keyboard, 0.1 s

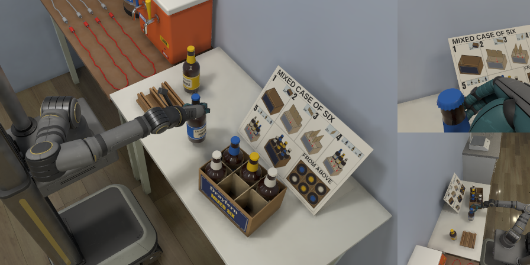R -5 993 867, 4 62 78, 100 0 -5, 27, tips 10 20 104, 18 58 105, 3 59 106. Base. Camera 1204, 0 80 61, 100 0 0

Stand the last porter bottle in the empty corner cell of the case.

> d4 r22 s7 e2 x15
